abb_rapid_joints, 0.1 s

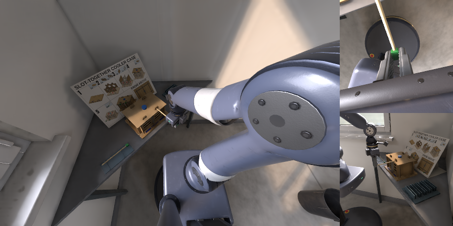R joints -23 7 123 0 51 -21, 292 100 933, -1 0 -100, 69 -72 0, 13. Torso joints 474. Base. Camera 10 150 1486, 54 -3 -84, -5 -100 0
MoveAbsJ [-23.1,7.1,122.7,0.1,50.9,-20.7], vmax, fine, tool0;
g_MoveTo 12.9;
Set_torso [474.3];
Set_base [0.0,0.0,0.0];

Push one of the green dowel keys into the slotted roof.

MoveAbsJ [-23.7,8.0,121.7,0.1,51.0,-20.1], vmax, fine, tool0;
g_MoveTo 0.0;
Set_base [0.0,0.1,0.0];
